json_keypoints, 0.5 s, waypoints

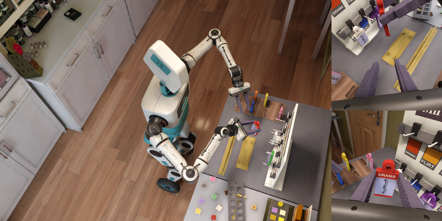R 575 42 251, 66 61 -45, 66 -75 -3, 51. L 488 158 218, 43 -49 -76, -76 -65 0, 39. Base. Camera 590 -928 1897, -29 47 -83, 93 35 -13
{"right": {"points": [495.9, -30.3, 304.1, 551.6, 68.7, 251.8, 598.6, 15.9, 249.6]}, "left": {"points": [437.3, 216.9, 309.1, 466.1, 139.1, 217.5, 510.6, 177.5, 217.8]}, "base": [0.0, 0.0, 0.000]}

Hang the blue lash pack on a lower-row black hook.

{"right": {"points": [505.9, 58.1, 347.0, 603.7, 108.6, 288.2, 614.2, 41.0, 287.4]}, "left": {"points": [412.8, 283.0, 253.5, 476.1, 219.7, 161.8, 499.1, 306.6, 161.7]}, "base": [0.1, 0.0, 0.000]}
